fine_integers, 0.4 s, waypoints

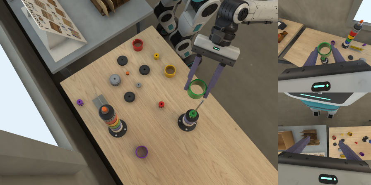R 300 53 482, 0 0 -100, 0 100 0, 128. L 383 655 404, 54 45 -71, 65 -76 1, 55. Base. Camera 632 824 1132, -10 -31 -94, -91 41 -4
30040,5255,48235,4,-31410,-13,12800,38300,65516,40373,-25231,-9316,-10444,5497,0,0,0

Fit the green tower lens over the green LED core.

30020,5261,48205,0,-31414,-4,12800,37086,69104,40122,-25234,-9058,-10543,5228,5,0,1
